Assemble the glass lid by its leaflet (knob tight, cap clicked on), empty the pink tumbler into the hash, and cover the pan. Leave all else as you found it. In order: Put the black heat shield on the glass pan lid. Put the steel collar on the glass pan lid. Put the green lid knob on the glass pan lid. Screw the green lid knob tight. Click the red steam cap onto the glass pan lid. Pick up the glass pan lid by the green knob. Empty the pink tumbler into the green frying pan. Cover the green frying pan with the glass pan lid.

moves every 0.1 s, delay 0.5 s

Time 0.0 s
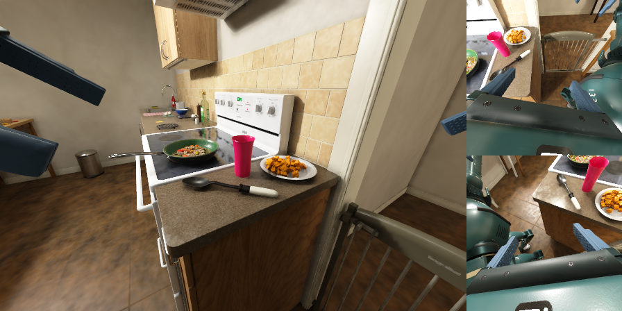C522 R562511285433566533538493592110e634536240 L469504281570558542536522409110e380526274 E504523

hold
R500498500 L500498500
R500494500e500494500 L500494500e500494500
R500488500e500487499 L500488500e500487500
R500482500e500481498 L500482500e499481499
R500477500e500478501 L500477500e501477500
R500472500e498476506 L500472500e503475502
R500477500e499479504 L500477500e502479502
R500481500e500481500 L500482500e500481501
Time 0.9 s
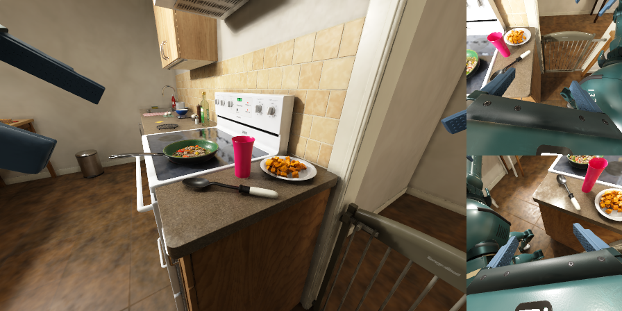C523 R562510285433566533538493592110e634536240 L469504281570558542536522409110e380526275 E504523

R500480500e500480499 L500480500e499479500
R500478500e500478499 L500477500e500477499
R500480500e500480500 L500479500e500480500
R500480500e500481501 L500481500e500481501
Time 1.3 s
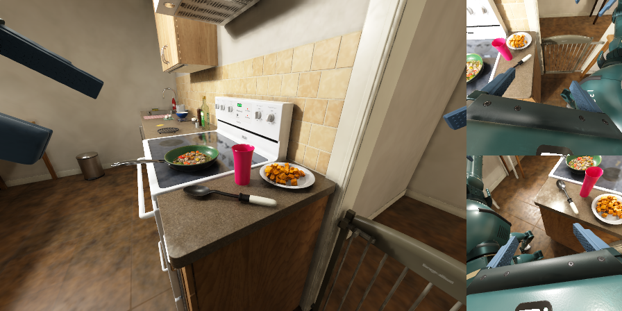C522 R562508285433566533538493592110e633535242 L469502281570558542536522409110e381524275 E504523

R500479500e500479500 L500480500e500479500
R500479500e500478499 L500479500e499479499
R500480500e500480499 L500480500e500480499
R500482500e500482500 L500482500e500482500
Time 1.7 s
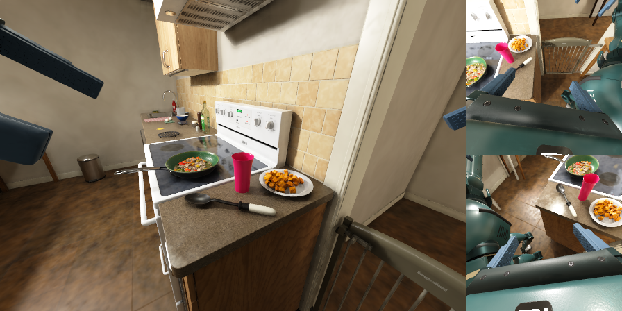C522 R562509285433566533538493592110e633535241 L469502281570558542536522409110e381524275 E504523

R500482500e500482500 L500482500e500482500
R500482500e500481500 L500481500e500481500
R500480500e500481500 L500481500e500481500
R500482500e500482499 L500482500e499482500
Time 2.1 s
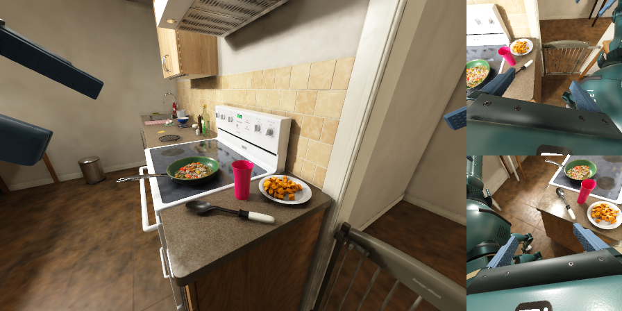C522 R562509285433566533538493592110e633536242 L469502281570558542536522409110e381526275 E504523

R500486500e501483495 L500486500e497484498
R500492500e502488494 L500491500e497489497
hold
hold
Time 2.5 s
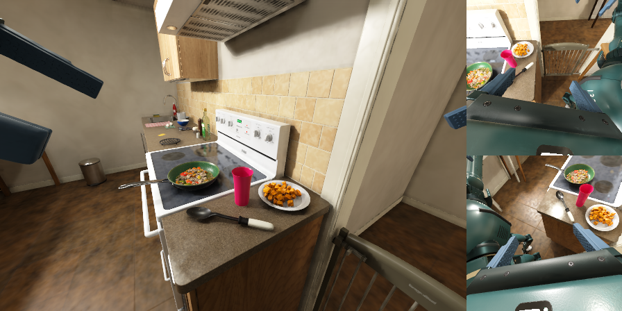C522 R562509285433566533538493592110e633536242 L469502281570558542536522409110e381525275 E504523

hold
hold
hold
L500500500 B500500499
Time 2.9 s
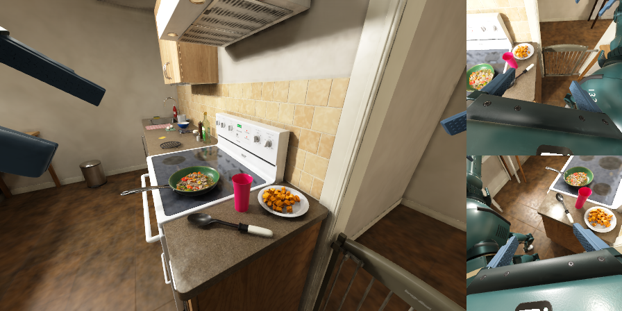C522 R562511285433566533538493592110e634536240 L469504281570558542536522409110e380526274 E504523

B500500496
B501500492
B502500488
B502500483
B503501478
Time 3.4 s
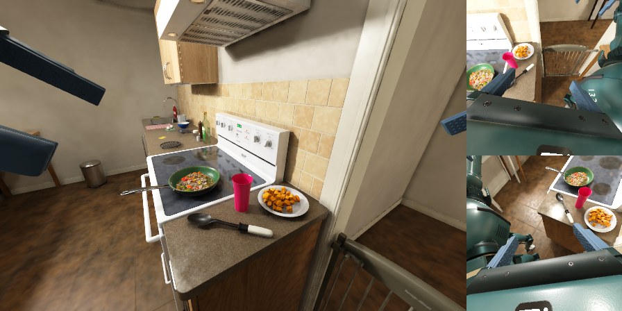C522 R562511285433566533538493592110e634536240 L469504281570558542536522409110e380526274 E504523

B503501473
B504501469
B504500465
B505500461
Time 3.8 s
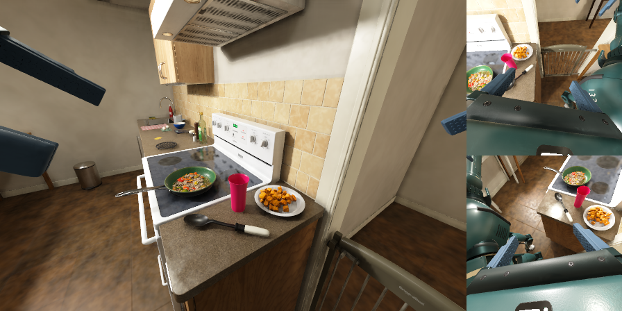C523 R562511285433566533538493592110e634536240 L469504281570558542536522409110e380526274 E504523

B505501456
B506501452
B507501448
B507501445
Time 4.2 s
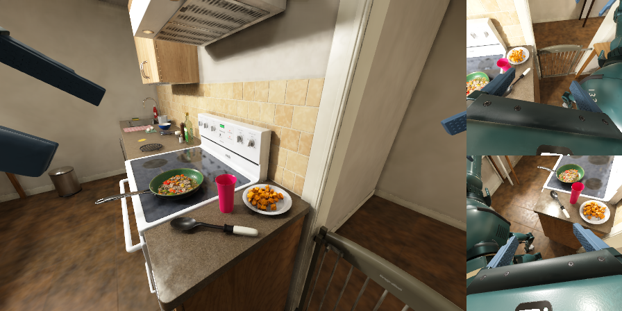C522 R562511285433566533538493592110e634536240 L469504282570558542536522409110e380526274 E504523

B507501442
B508501438
B508501434
B508501431
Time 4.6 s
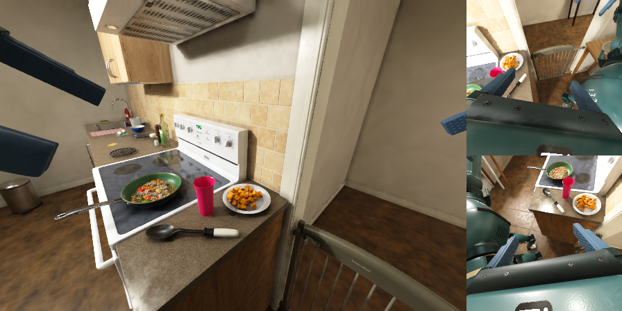C522 R562511285433566533538493592110e633536242 L469504282570558542536522409110e379526272 E504523

B509501428
B509501426
B510501424
B510501421
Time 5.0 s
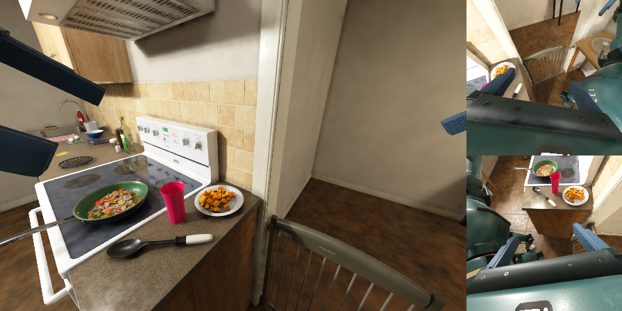C522 R562511285433566533538493592110e634536240 L469504282570558542536522409110e380526274 E504523

B510501419
B510501417
B510501416
B511501414
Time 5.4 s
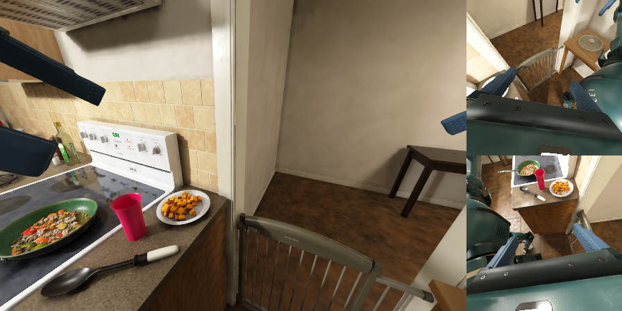C523 R562511285433566533538493592110e633536243 L469504282570558542536522409110e379526270 E504523

B511501414
B511501412
B511501411
B511501410
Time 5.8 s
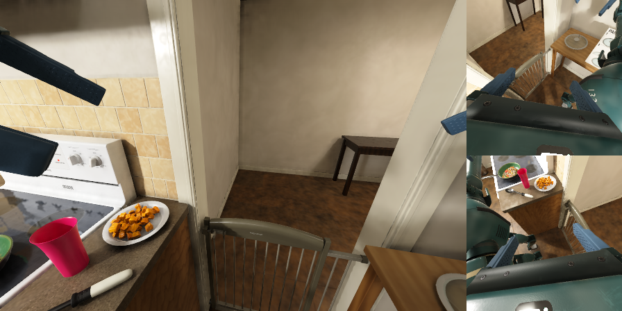C522 R562511285433566533538493592110e633536244 L469504282570558542536522409110e379526270 E504523

B511501410
B511501411
B511501412
B511501412
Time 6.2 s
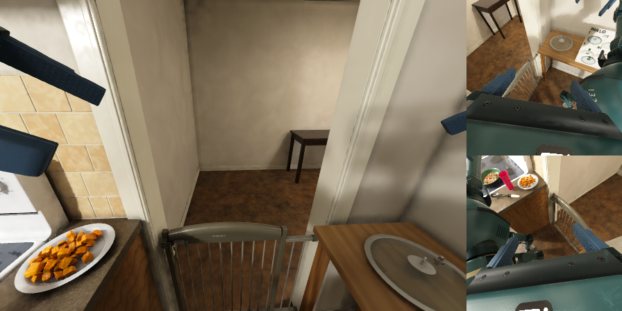C523 R562511285433566533538493592110e633536244 L469504282570558541536522409110e379526270 E504523

B511501412
B511501413
B510501414
B510501416
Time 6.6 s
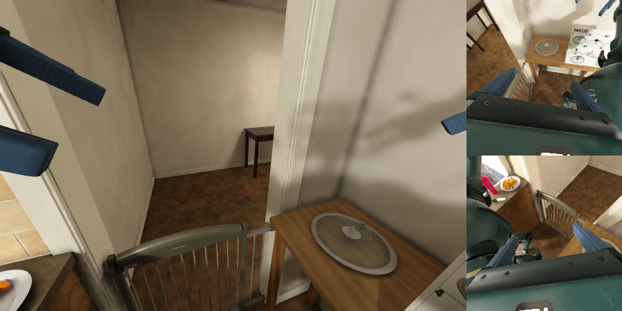C522 R562511285433566533538493592110e634536240 L469504282570558542536522409110e380526274 E504523

B510501418
B510501420
B510501422
B510501424
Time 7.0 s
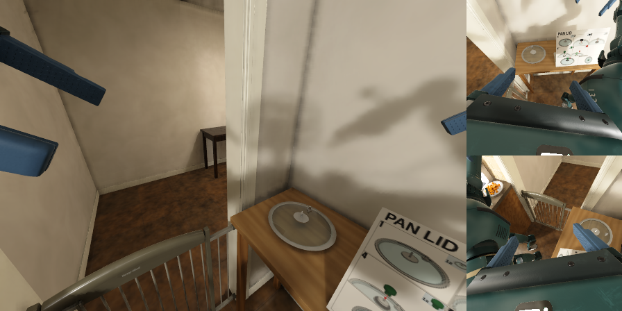C522 R562511285433566533538493592110e633536244 L469504282570558542536522409110e379526270 E504523

B509501427
B508501429
B508501432
B508501435
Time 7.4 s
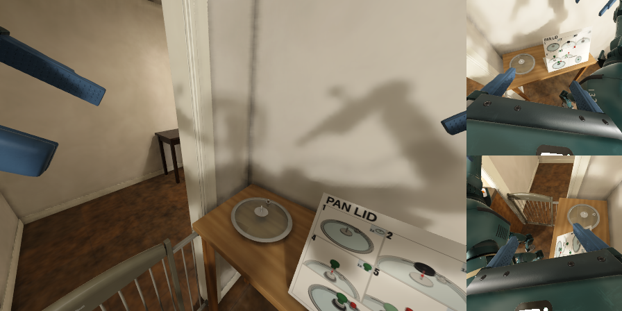C522 R562511285433566533538493592110e633536243 L469504282570558542536522409110e379526270 E504523

B508501438
B507501442
B507501446
B506501450
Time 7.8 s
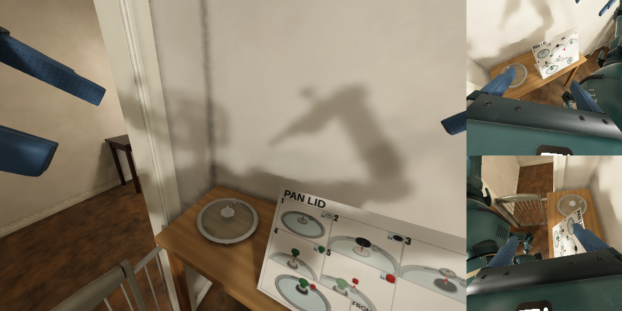C522 R562511285433566533538493592110e633536243 L469504282570558542536522409110e379526271 E504523

B506501453
B505501457
B505501461
B504500466
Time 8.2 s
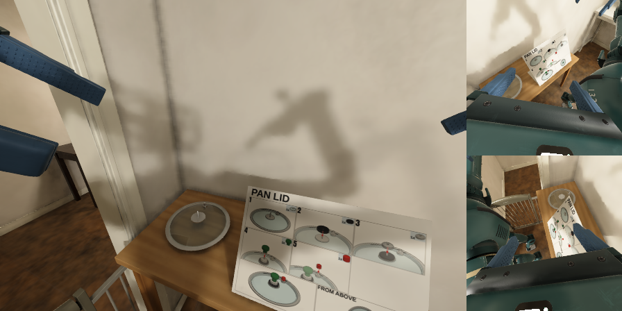C523 R562511285433566533538493592110e633536242 L469504282570558542536522409110e379526271 E504523

B504500471
B503501475
B502501479
B502500483
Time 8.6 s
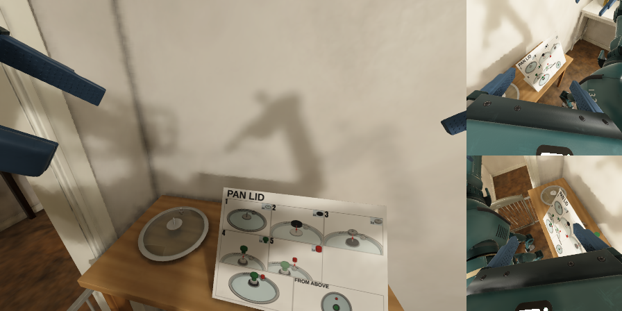C522 R562511285433566533538493592110e633536242 L469504282570558542536522409110e379526272 E504523

B502500488
B501500493
hold
hold
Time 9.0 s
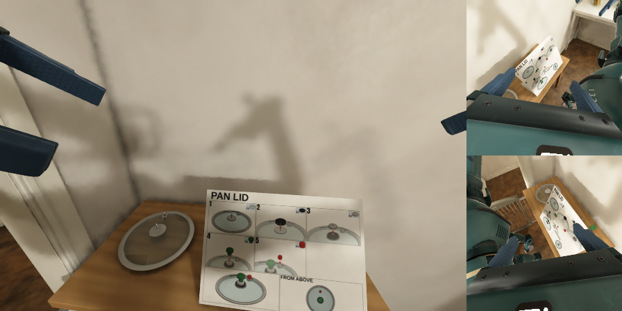C523 R562511285433566533538493592110e633536241 L469504282570558542536522409110e380526273 E504523

hold
hold
E499503
E496520
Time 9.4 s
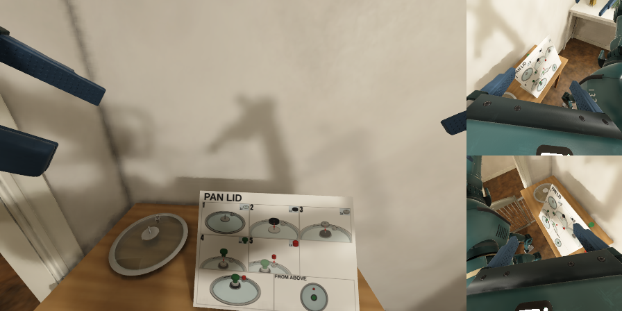C523 R562511285433566533538493592110e634536240 L469504282570558542536522409110e380526274 E504523

E491546
E487569
E486573
E489555
hold
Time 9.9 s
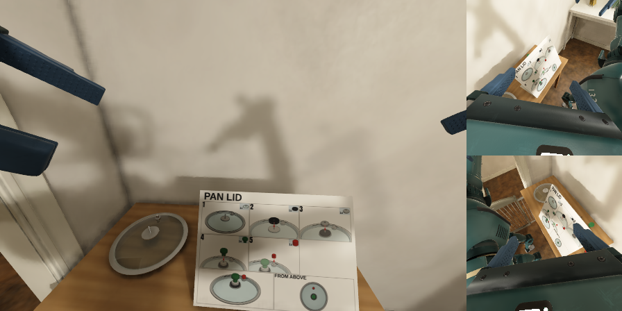C523 R562510285432566533538493592110e634536240 L469504281570558542536522409110e380525274 E504523

hold
hold
hold
hold
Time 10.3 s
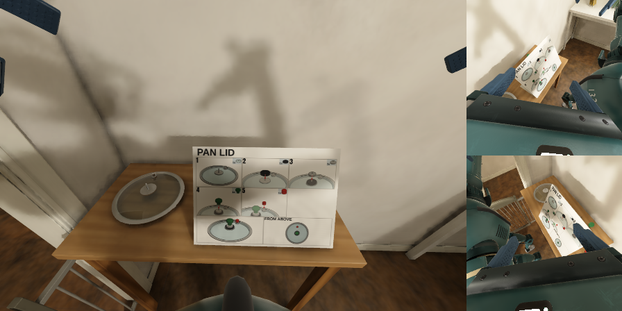C539 R559503291431566529533493594110e633529250 L466497282567558546541522411110e378519270 E500540

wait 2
B501499506
B505498517
B509496532
B513494546
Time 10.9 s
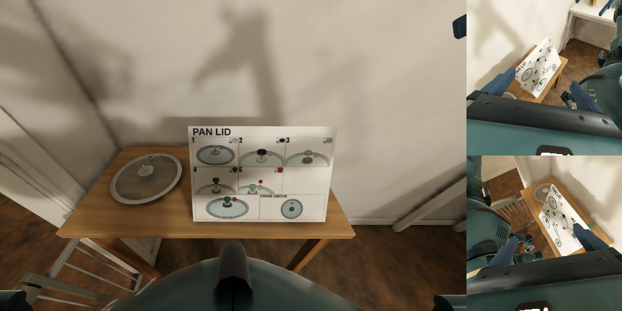C542 R558502292430566528532493595110e632528252 L466496282567558546542522412110e377518269 E500542

B516493557
B518492566
B520492572
B521492575
B521492574
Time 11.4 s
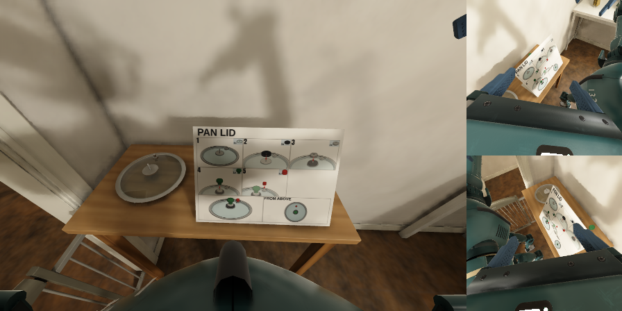C542 R558502292430566528532493595110e632528252 L465496282567558546542522412110e377518269 E500542

B520492572
B518492566
B515493557
B512495545
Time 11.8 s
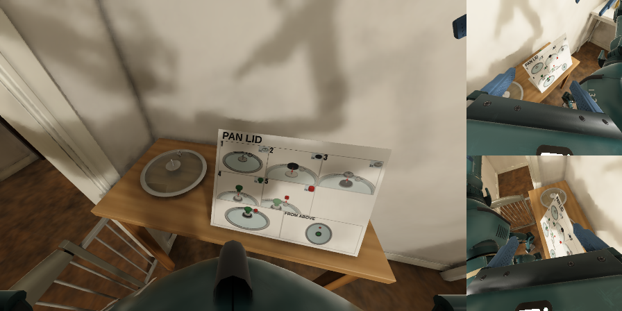C542 R558502292430566528532493595110e632528257 L465496282567558546542522412110e376518267 E500542

B509496531
B505498517
hold
hold
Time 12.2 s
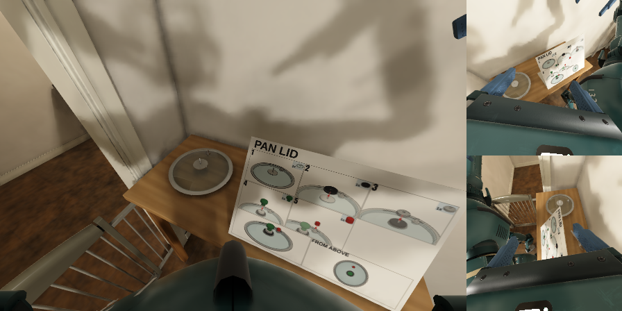C542 R558503292430566528532493595110e632528255 L465496282567558546542522412110e377518267 E500542

hold
hold
hold
R503503502499501499500
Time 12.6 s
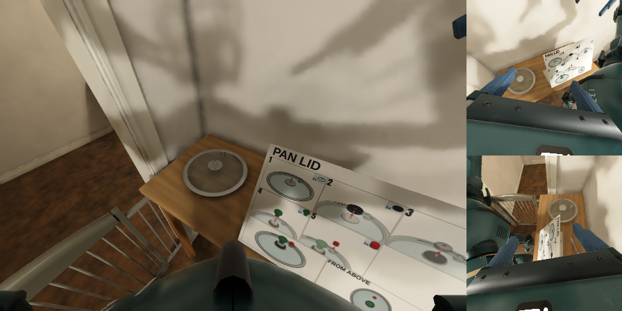C542 R558503292430566528532493595110e632528252 L466496282567558546542522412110e377518269 E500542

R508507503498503498500
R515513506497507497500
R522519509496510496500
R528524512494512495500
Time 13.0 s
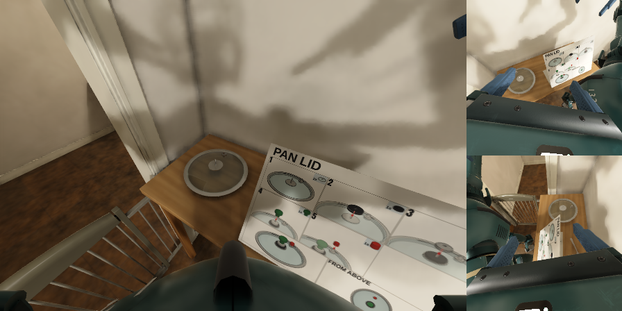C542 R558502292430566528532493595110e632528252 L465496282567558546542522412110e377518269 E500542

R532527513493513494500
R534529514493514493500
R534530514493515493500
R534529514493515493500
